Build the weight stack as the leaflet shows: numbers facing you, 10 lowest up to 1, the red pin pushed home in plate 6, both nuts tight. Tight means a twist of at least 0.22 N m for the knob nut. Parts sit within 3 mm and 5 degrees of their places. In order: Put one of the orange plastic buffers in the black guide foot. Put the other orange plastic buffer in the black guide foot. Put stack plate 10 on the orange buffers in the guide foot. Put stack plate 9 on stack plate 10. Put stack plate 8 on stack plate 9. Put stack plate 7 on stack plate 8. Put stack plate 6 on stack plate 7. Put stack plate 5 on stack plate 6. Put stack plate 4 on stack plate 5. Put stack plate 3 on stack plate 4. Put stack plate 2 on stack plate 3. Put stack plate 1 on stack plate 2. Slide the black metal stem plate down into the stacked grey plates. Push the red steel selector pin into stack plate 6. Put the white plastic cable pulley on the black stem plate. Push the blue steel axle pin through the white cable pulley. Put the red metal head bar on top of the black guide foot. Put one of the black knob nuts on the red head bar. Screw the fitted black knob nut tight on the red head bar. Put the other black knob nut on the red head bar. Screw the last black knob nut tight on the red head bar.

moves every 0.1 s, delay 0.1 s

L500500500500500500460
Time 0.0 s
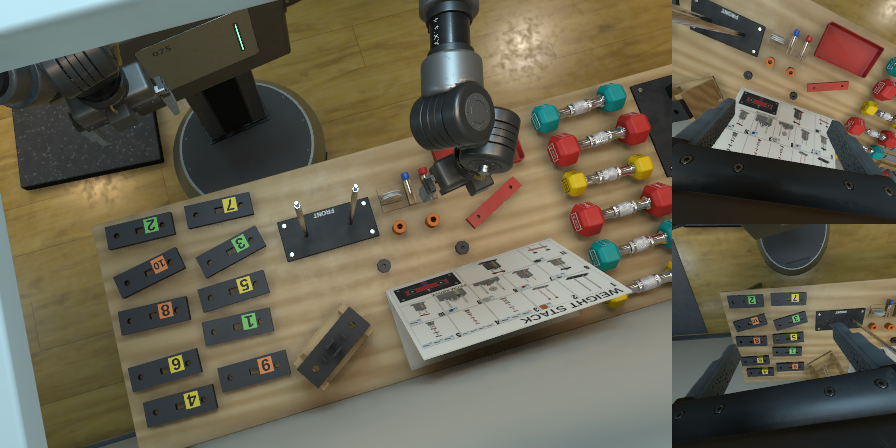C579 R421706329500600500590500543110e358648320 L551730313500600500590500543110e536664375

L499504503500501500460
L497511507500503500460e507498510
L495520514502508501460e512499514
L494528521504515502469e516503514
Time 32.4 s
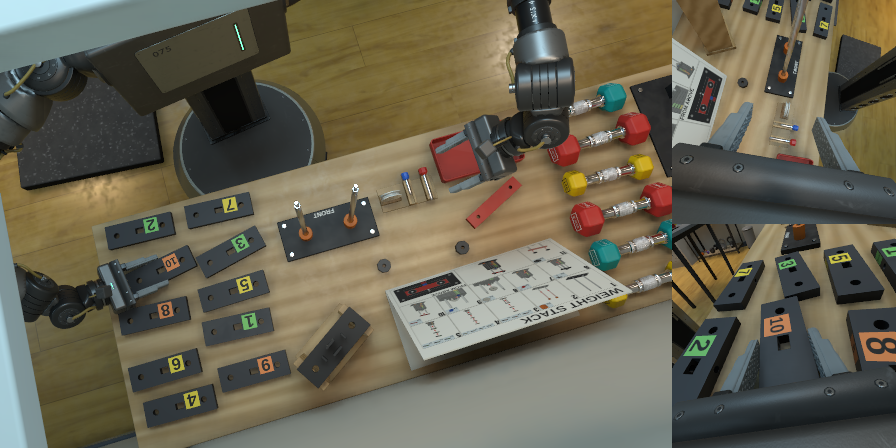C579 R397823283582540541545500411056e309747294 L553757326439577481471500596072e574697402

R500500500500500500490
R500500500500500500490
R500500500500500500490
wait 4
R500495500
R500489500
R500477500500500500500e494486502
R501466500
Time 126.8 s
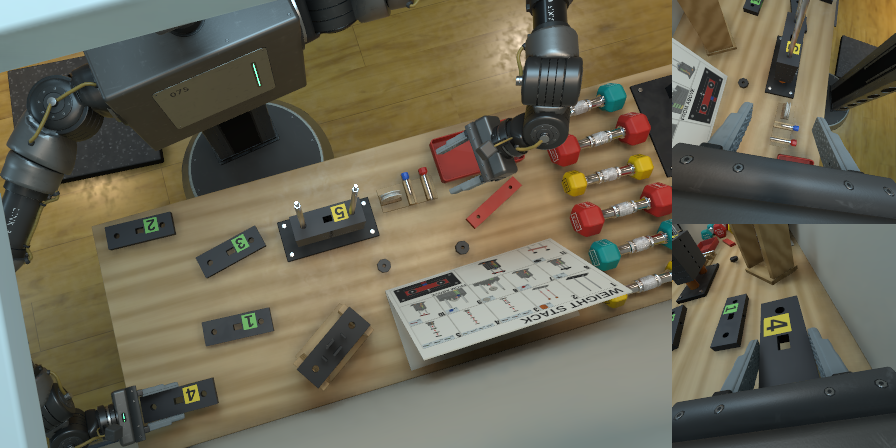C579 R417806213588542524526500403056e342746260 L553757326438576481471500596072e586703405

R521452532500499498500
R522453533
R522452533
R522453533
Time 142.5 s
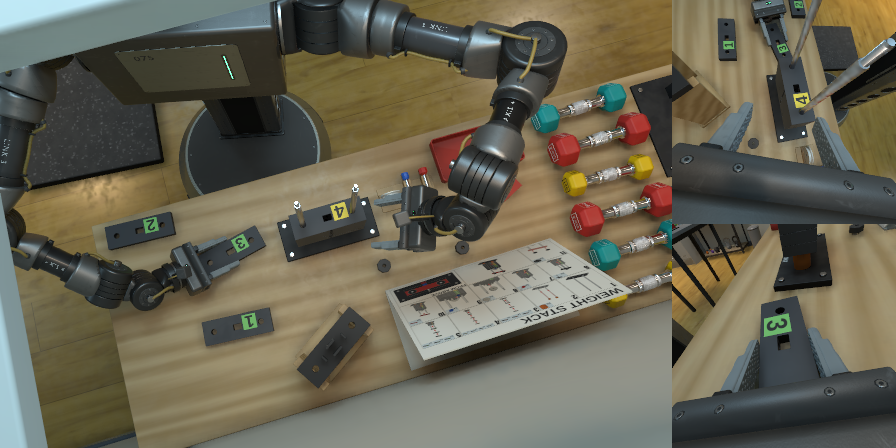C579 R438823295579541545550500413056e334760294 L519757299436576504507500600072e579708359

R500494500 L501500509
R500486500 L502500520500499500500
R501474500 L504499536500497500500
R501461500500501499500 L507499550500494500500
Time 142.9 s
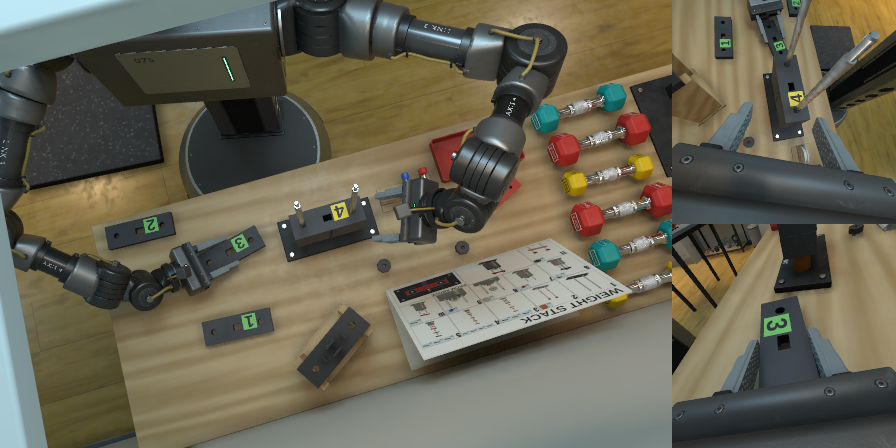C579 R438821295579541545550500413056e334759294 L519757304436577504506500600072e581713361

R502451501500502499500 L509499559500491500500
R503451501 L509499555500491500500
R503465501 L507500536500494500500
R502481501501501499500 L505500516500497500500
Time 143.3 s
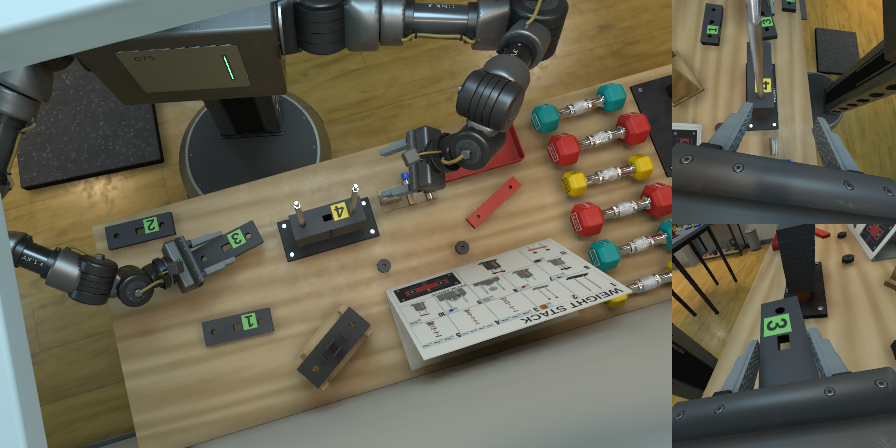C579 R439803295580542544548500412056e329750293 L523757326436577496494501600072e587722384

R501489499 L504500506501498500500
R501489499 L504500505501498500500
R501487500 L504499506500498500500
R502487502 L505499507500498500500
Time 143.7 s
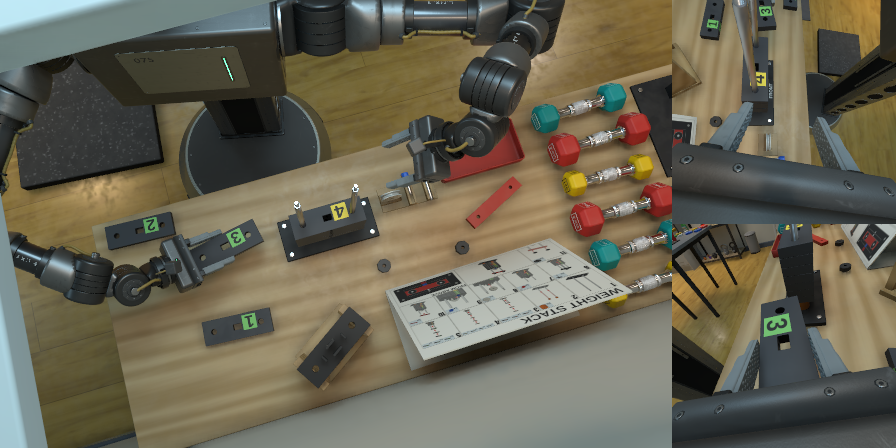C579 R440799295580541543547500412056e328748293 L525757329436577494491500600072e587726389

R502487501500501499500 L505500507500498500500
R501488500 L504501506500498501500
R501488500 L504500506500498501500
R501488501501500499500 L505499507500498500500e499502510
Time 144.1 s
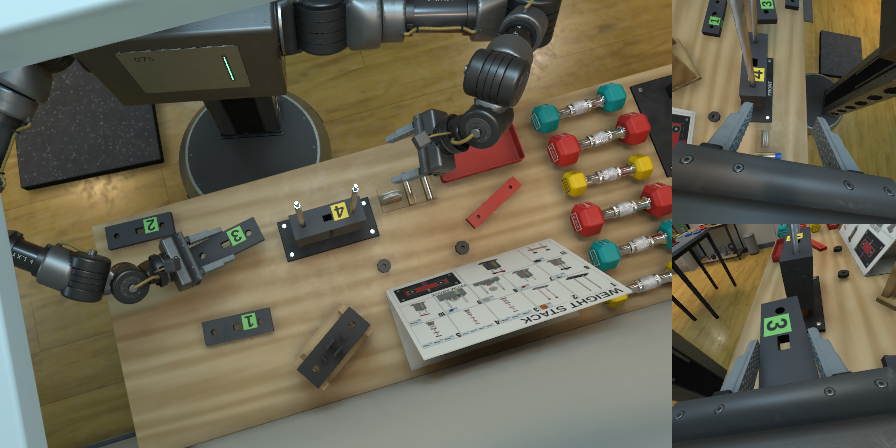C579 R441794295581541542547500411056e328746293 L527757331436576492488500599072e587728393

R502487502 L507499506500497499500e500500509
R502486502 L509500503e500497509
R502486501500501499500 L511500500500498500500
R502485500e497497500 L513499498500497500500e499488509
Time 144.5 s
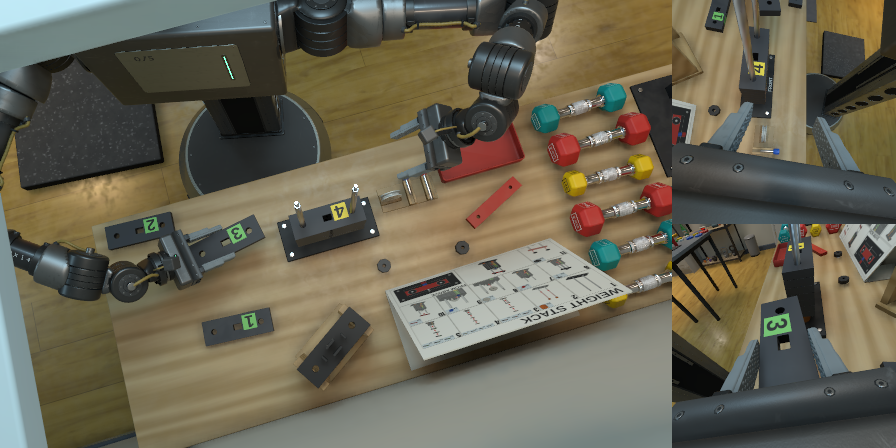C579 R442790295581541543546500411056e328744293 L530757333436577490484500599072e587728396

R502486500e499492499 L513499498500497500500e498488510
R503485501 L512500498500497500500e498492506
R503485501500501499500 L512501499500497499500e499496505
R503484501 L512499498500497499500e499494504
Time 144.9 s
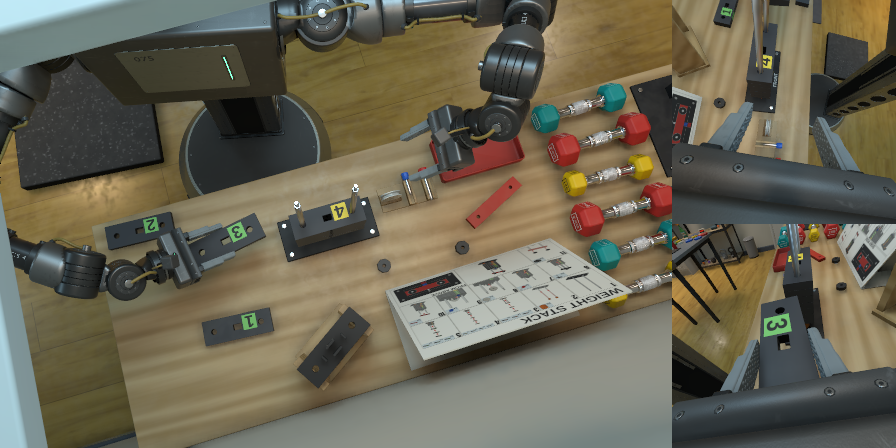C579 R443785295581541542546500411056e327741292 L535757332437576487480500598072e587724400

R502485501 L511500499500498500500e498493504
R504480502501501499500 L515500496500497500500e499493503
R507469502 L525500492500496500500e498487501
R510459502500502499500 L532500488500495500500e498482499
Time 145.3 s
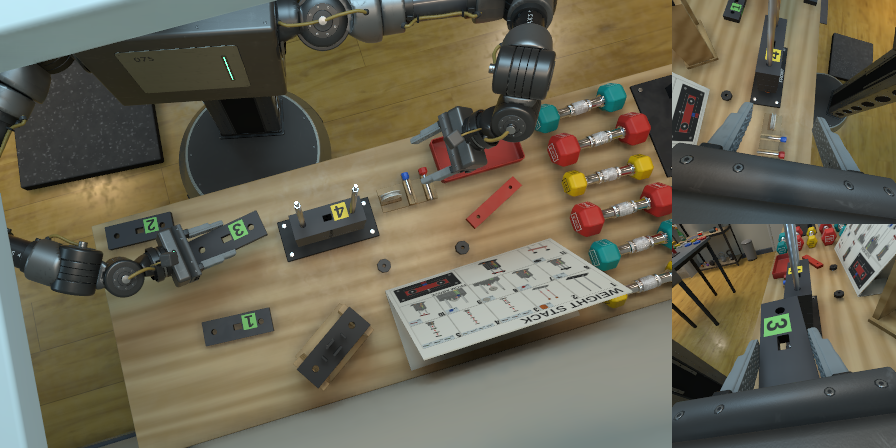C579 R444778296582540540544500410056e327738292 L541757330438577484476500597072e586722401

R512452502500502499500 L529500490500496500500e498483498
R513446503500503499500 L522500493500497500500e498485499
R513443504500503499500 L511500496e498489498
R514442504500503499500 L504499499e499495499
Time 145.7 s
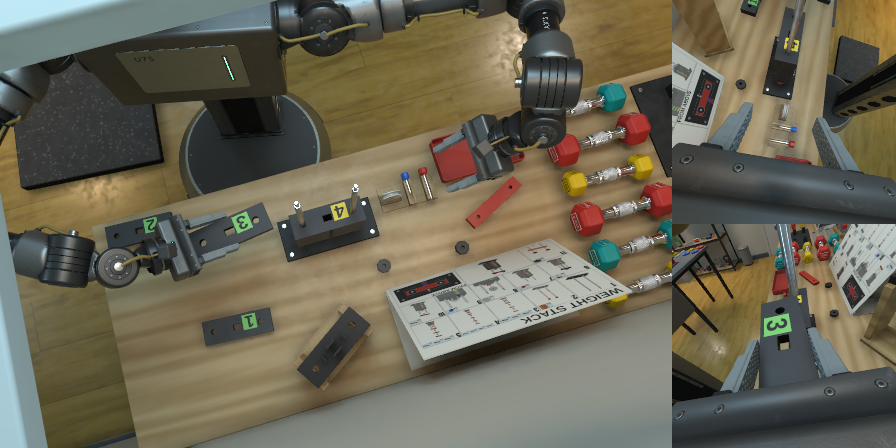C579 R450759296584540537541500409056e329729291 L552757326438576482471500596072e585715401

R514443503501502499500
R514442502501503499500
R516446504500503499500
R519452505500503498500
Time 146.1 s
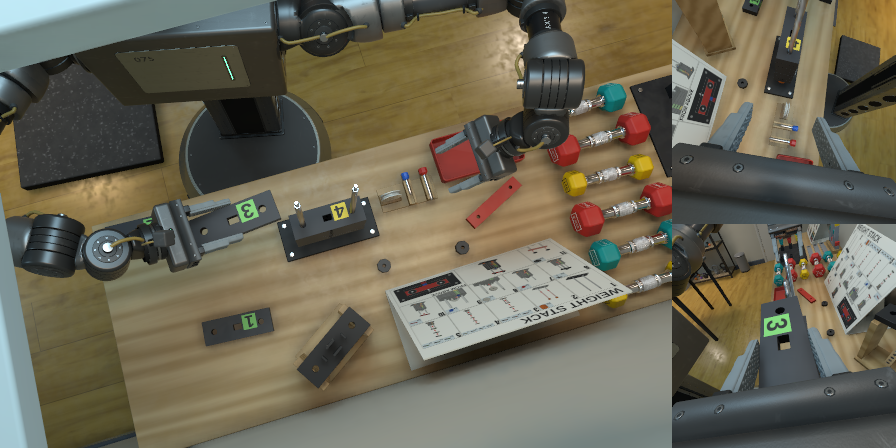C579 R456736298585540534537501407056e333717291 L553757326438577482471500596072e585714400

R525465507500503499500
R531476508500503499500
R539489511500503499500 L500500500
R545499513
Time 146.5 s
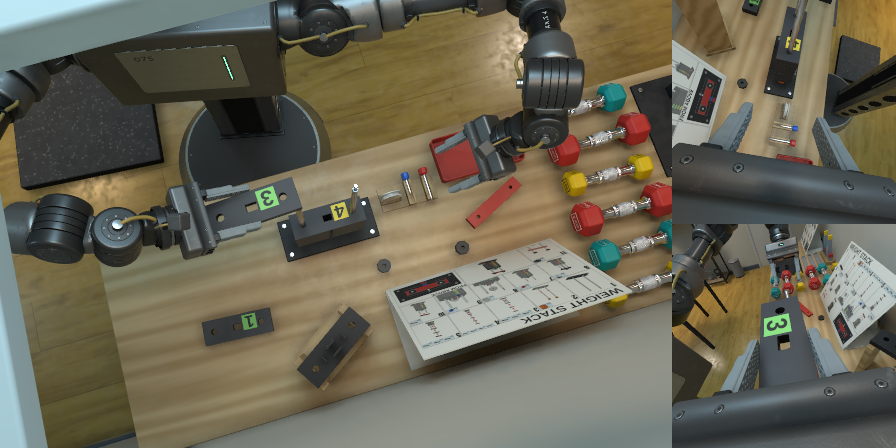C579 R467723301586540531533500406056e342708290 L552757326438577482471500596072e585714400

R548507515500502499500
R546510514501503499500e544500497
R540510513e539500499
R532508510500501499500e533502500
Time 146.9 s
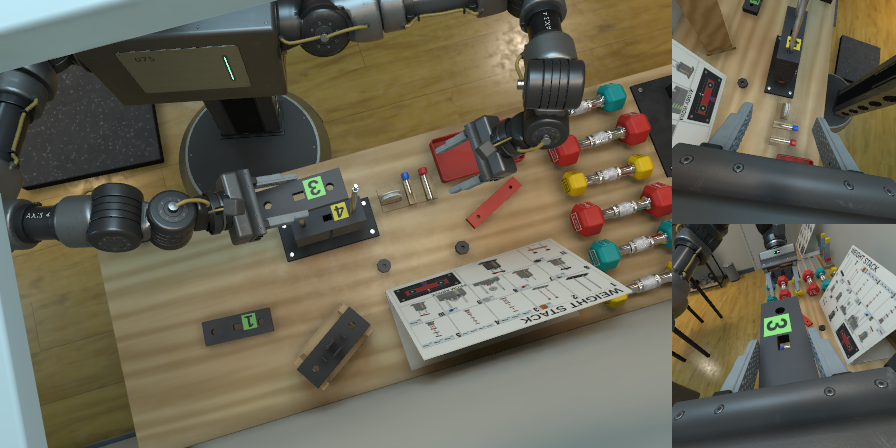C579 R487727306587540528530501405056e360707288 L553757326438577482471500596072e585714400

R522505507e524505500
R513503504500501499500
R505500502
hold
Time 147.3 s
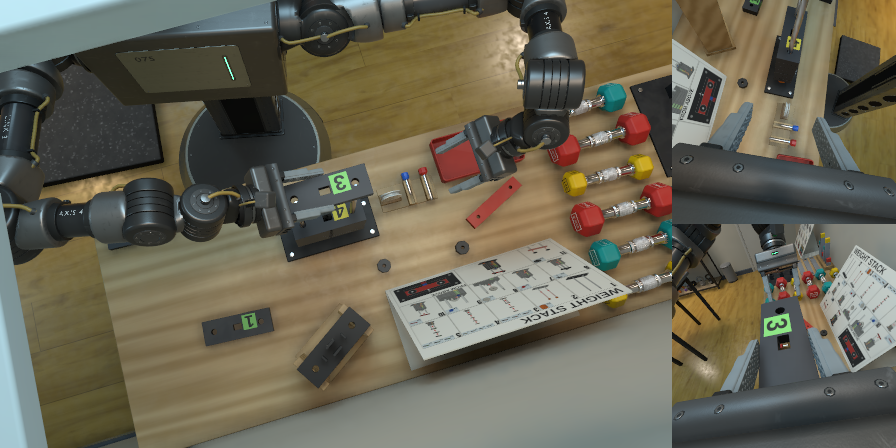C579 R496729309588540527529500404056e371708288 L553757326438576482471500596072e585714400

hold
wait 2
L499499501
hold
R498497501
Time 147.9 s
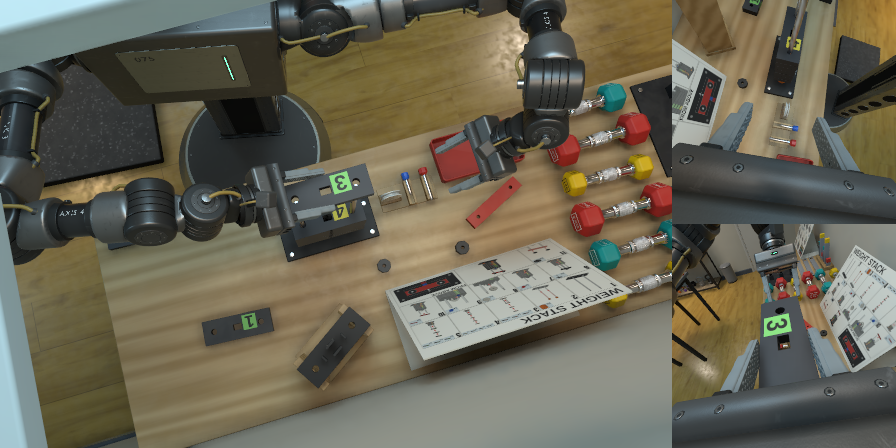C579 R496730309588540527529500404056e371708288 L553757326438576482471500596072e585714400

L499499501
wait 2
R500502501
R500506500499500499500
R500510500
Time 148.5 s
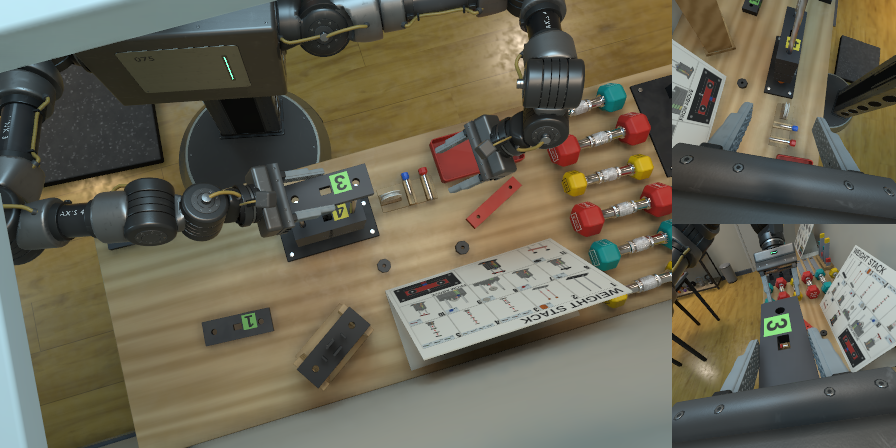C579 R496731309588540527529500404056e371708288 L552757326438576482471500596072e585714401

R499512500
R499515501
R498514501
R498511501
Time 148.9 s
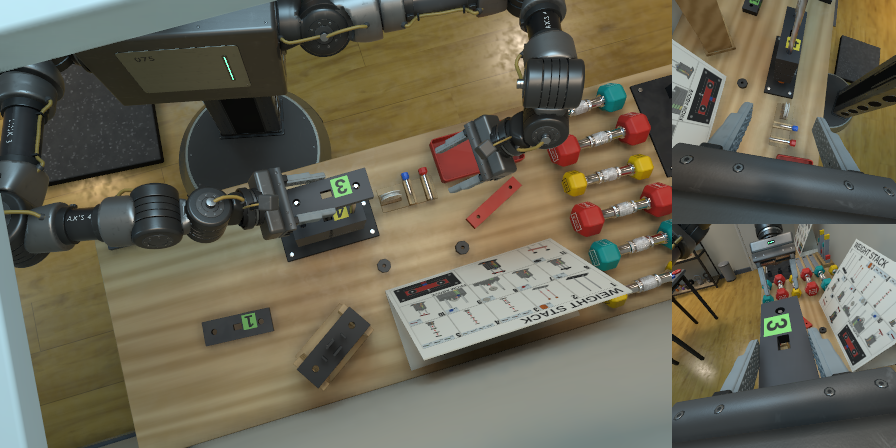C579 R496737309588540526529499404056e372712287 L552757326438576482471500596072e585714401

R499507501
R499503501500500500500
R499499501
hold
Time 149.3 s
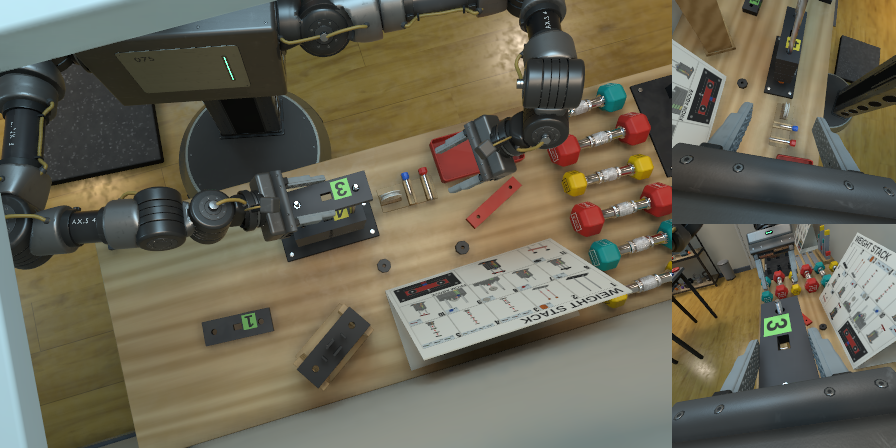C579 R496740309588540526529500404056e372715287 L552757326438577482471500596072e585714401

hold
hold
R499502501
R499509501
R499521501
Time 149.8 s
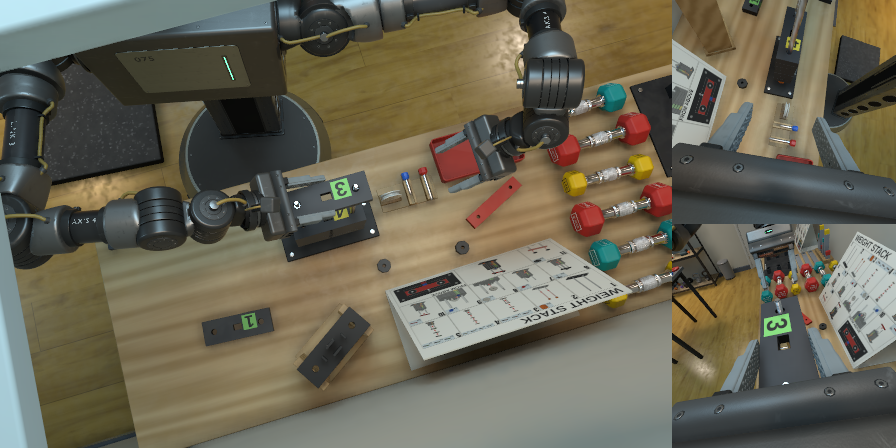C579 R496741309588541526529499404056e372715287 L552757326438576482471500596072e585714401

R499531500
R498542500
R498548500
R498552501
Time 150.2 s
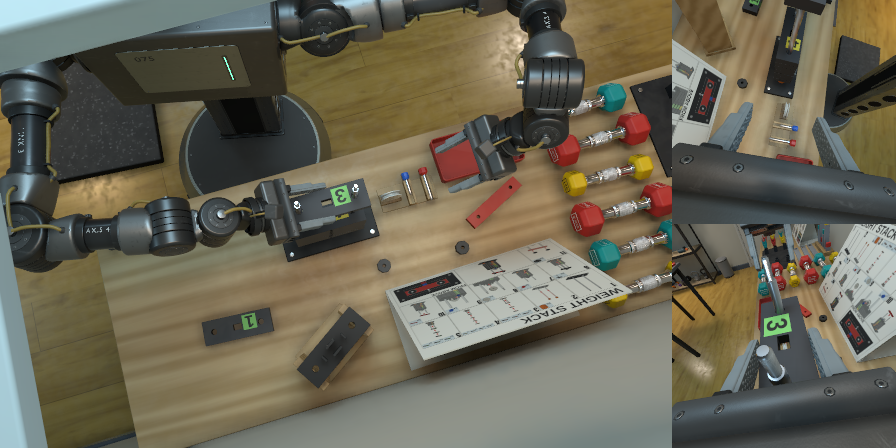C579 R496756309588541526529499404056e372724286 L552757326438576482471500596072e585714401

R499551501e501536501
R499545501e502531502
R499538501e500525502
R498529501
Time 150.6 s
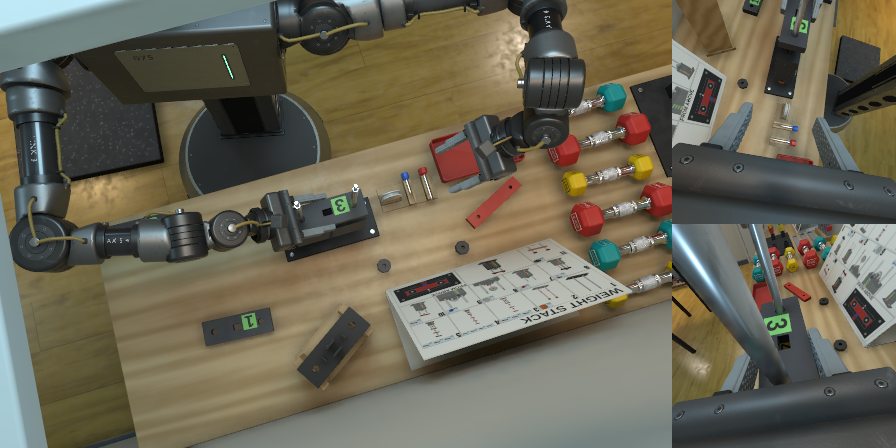C579 R496777309588540526529499404056e373739286 L552757326438577482471500596072e585713401

R499517501
R499508501
R499502501
hold
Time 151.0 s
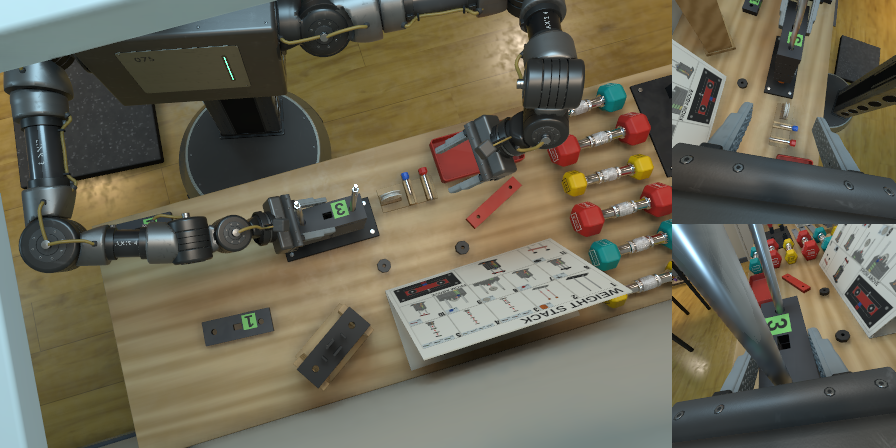C579 R496785309588540526529499404056e373745287 L552757326438577482471500596072e585714401

hold
R499500500500500500516
hold
hold
hold
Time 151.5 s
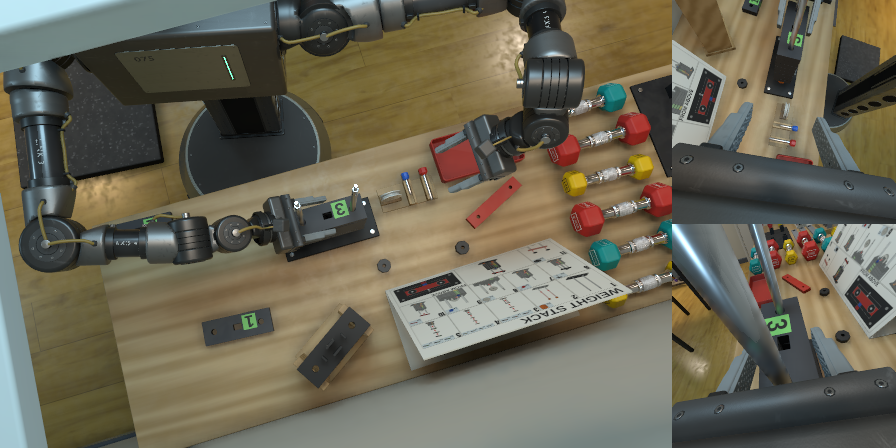C579 R496784309588540526529500404070e373745287 L552757326438577482471500596072e585714401

R499500500
R494495499
R486488497
R473480495
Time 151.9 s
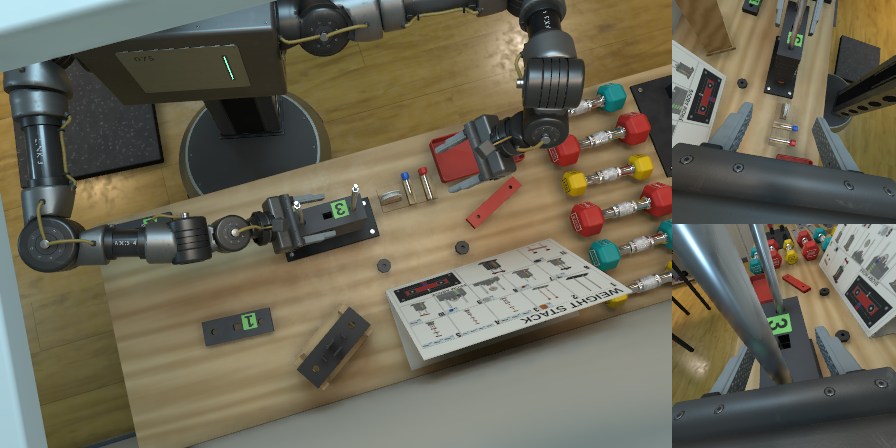C579 R495784309588540526529500404072e372745287 L552757326438576482471500596072e585714401

R461477493
R448481494
R439488496
R434496499500501500500e433494510
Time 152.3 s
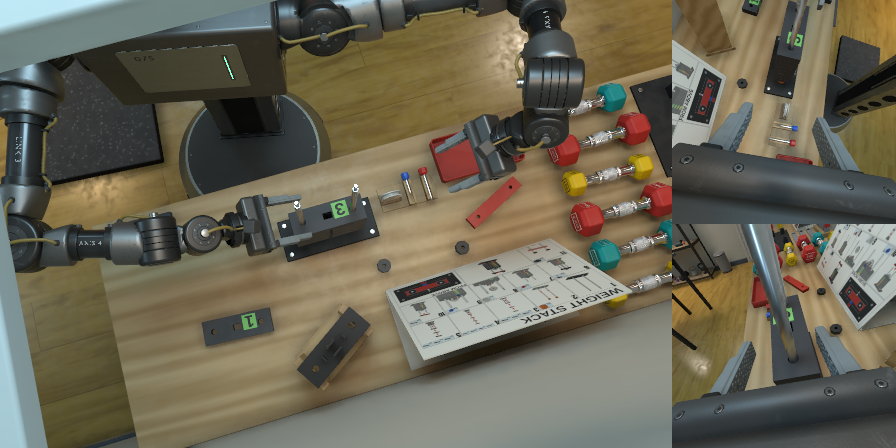C579 R481776306588540526528499404072e357739286 L552757326438576482471500596072e585714401

R432501501e433495515
R431505502
R431508501
R434513501501500500500
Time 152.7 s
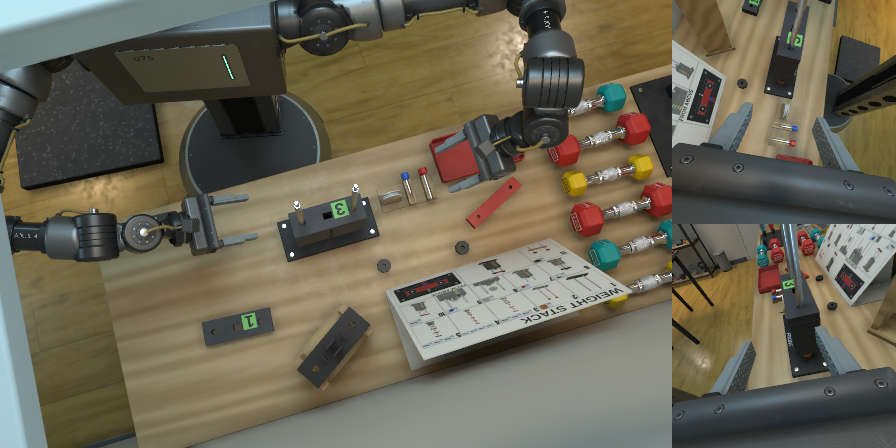C579 R453775306588541524527499404072e329737291 L552757326438576482471500596072e585714401

R436519502
R439528502e449509536
R441536501e456510536
R444540501500500500500e463511535
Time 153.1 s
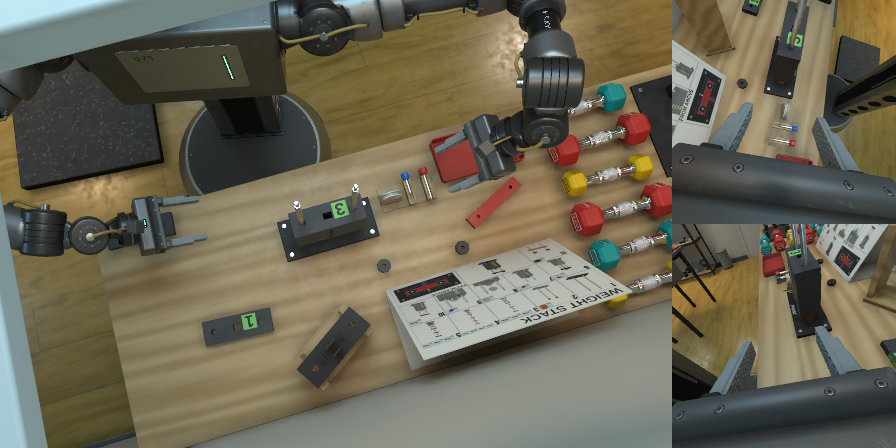C579 R427783306588540524527500404072e305740305 L552757326438576482471500596072e585714401

R444542501e466511536
R445542501500501500500e472509533
R446541501
R450538501
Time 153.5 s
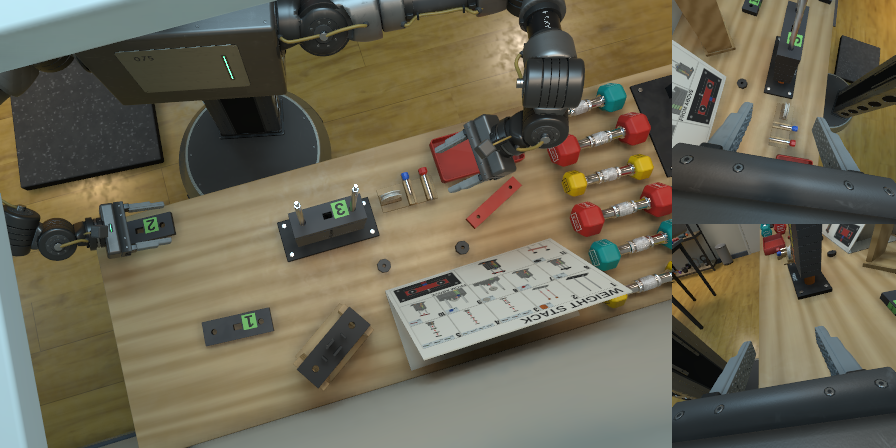C579 R404799307589540523526499403072e290744320 L552757326438576482471500596072e585714401

R455534501
R467525500
R479516500
R491508500500500501500
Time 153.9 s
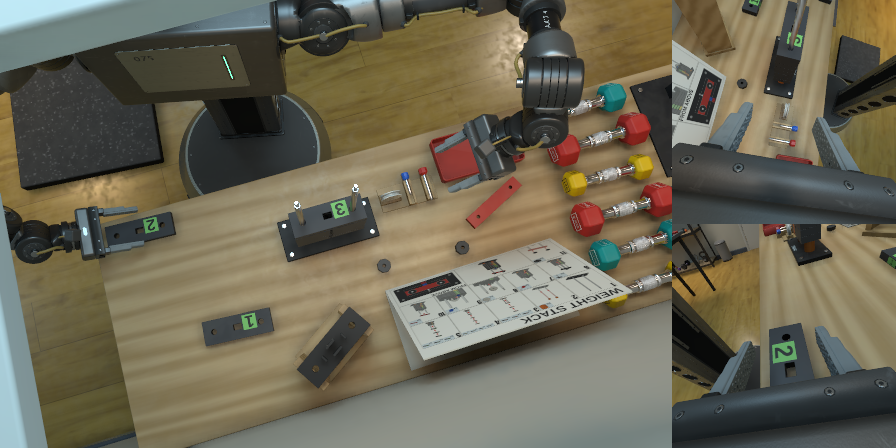C579 R385813307589540523526499403072e284747329 L552757326438577482471500596072e585714401

R497503500
hold
hold
hold
hold
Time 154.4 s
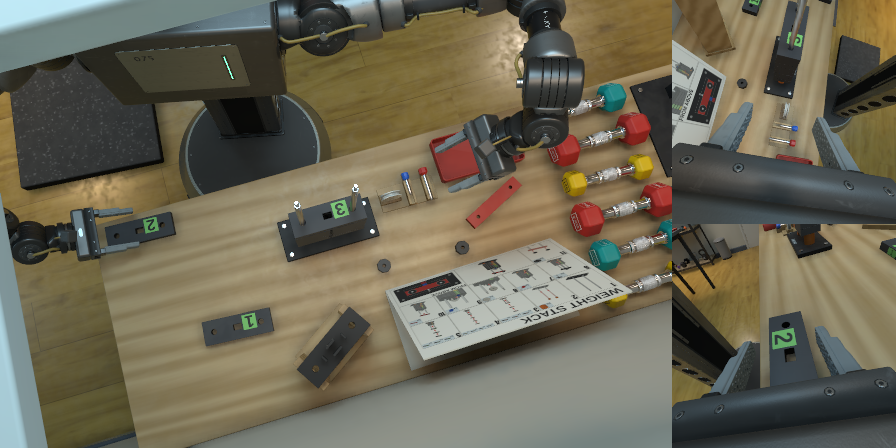C579 R383815307588541523526500403072e284747330 L552757326438577482471500596072e585714401

R501500499
hold
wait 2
R501506501
R501512501
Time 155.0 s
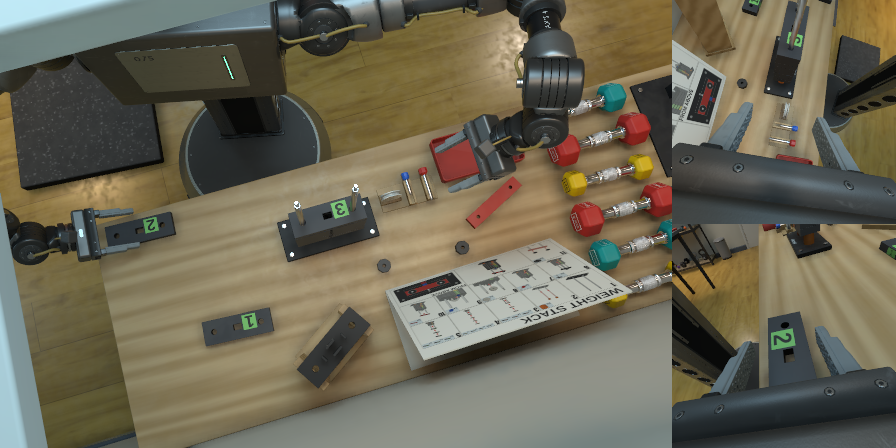C579 R383815307588541523526500403072e284747329 L552757326438577482471500596072e585714401

R501516500
R500517499
R500514500
R500509501
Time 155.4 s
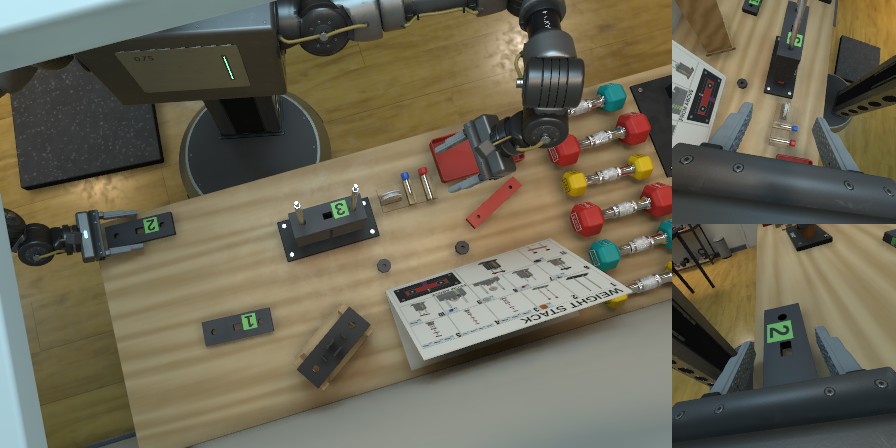C579 R383821307588541523526500403072e286750328 L552757326438577482471500596072e585714401

hold
R500501500
hold
R500500499500500500460
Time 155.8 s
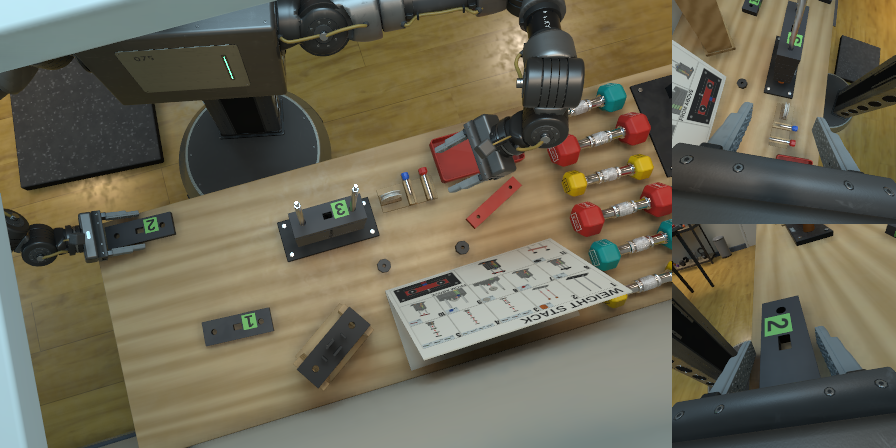C579 R383824307588541523526500403072e286751328 L552757326438577482471500596072e585714401

R500500500500500500460
R500499500500500500460
R499499501500500500460
R499499501500500500490
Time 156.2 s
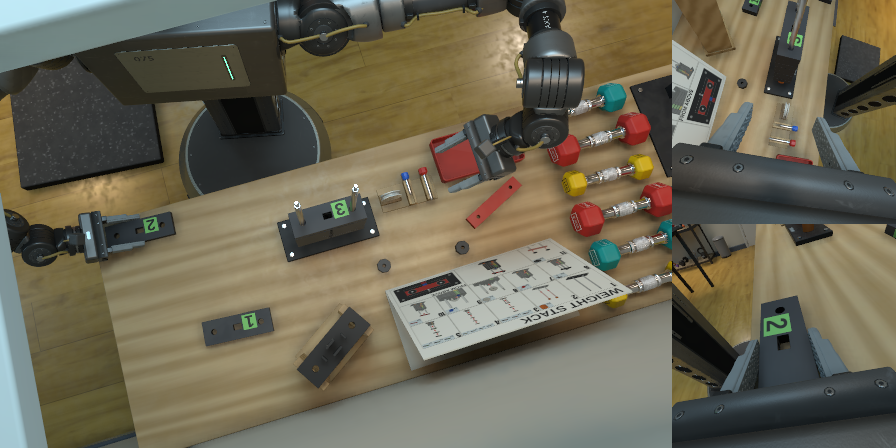C579 R383824307588541523525500403056e286751327 L552757326438577482471500596072e585714401

R500499500500500500490
R500499500500500500490
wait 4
R500494500
R500488500
R504477500
R508469500e496485501
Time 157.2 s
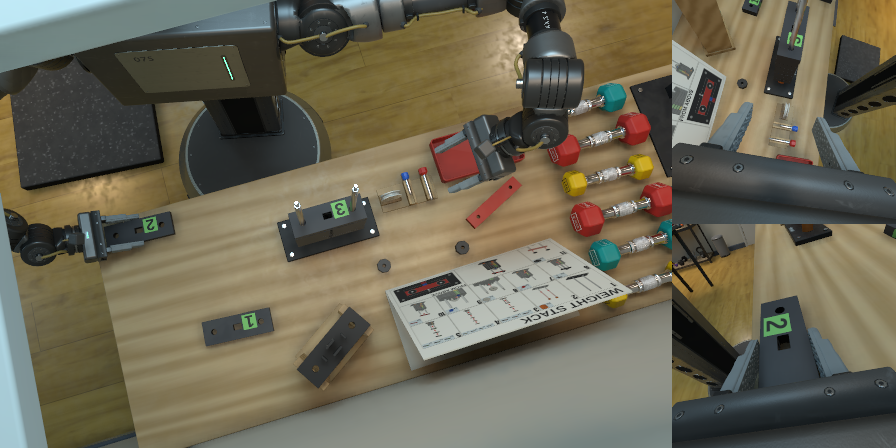C579 R383822307588541523525500403056e286750328 L552757326438577482471500596072e585714401

R515458499
R520452497
R527451497
R532453497
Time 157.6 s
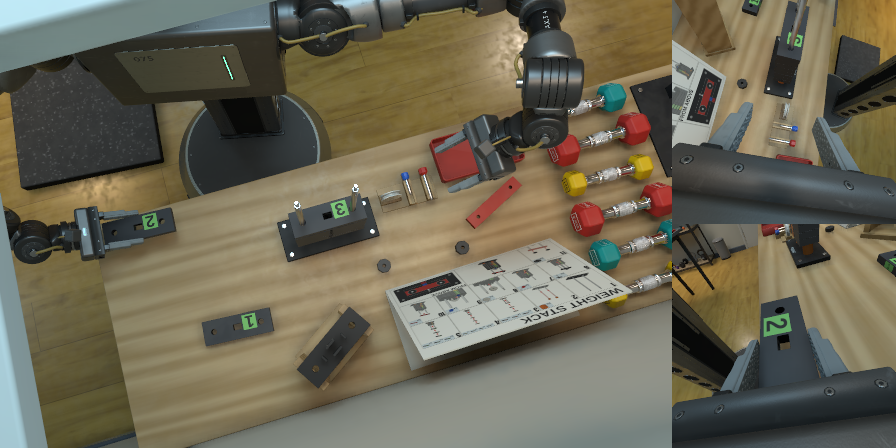C579 R389807306588542523525500403056e284744328 L552757326438577482471500596072e585714401

R536452496500499498500
R536453496
R536453496e517485476
R537453496500499499500e520481475
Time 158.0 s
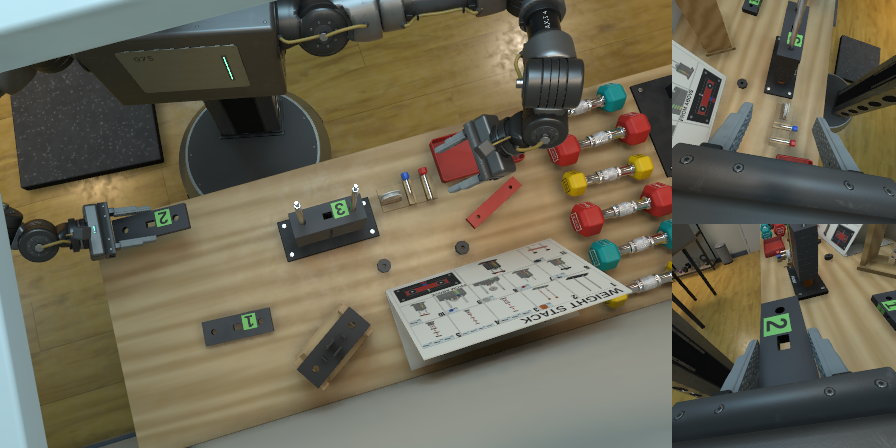C579 R403789305588541524526500403056e289739321 L552757326438577482471500596072e585714401

R537453496e522479475
R537453496
R536454496
R536453496
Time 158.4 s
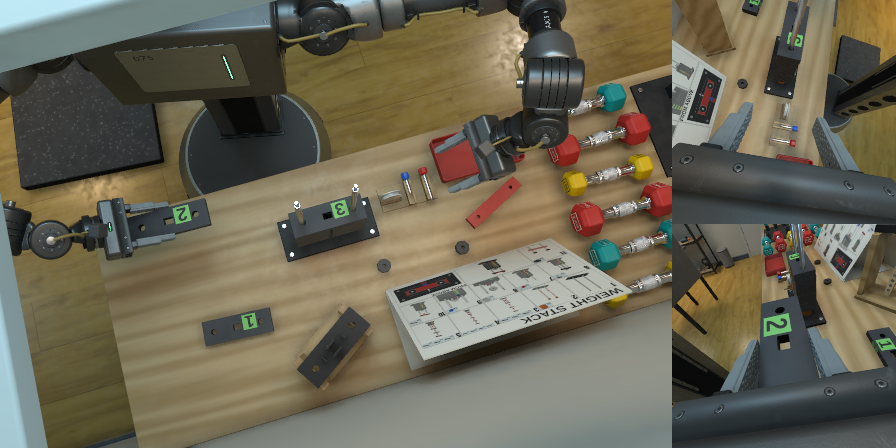C579 R418770303588541524527500404056e298731311 L552757326438577482471500596072e585714401

R536453496501499499500
R535453496e530474481
R536453496e530472483
R536453496e532473485
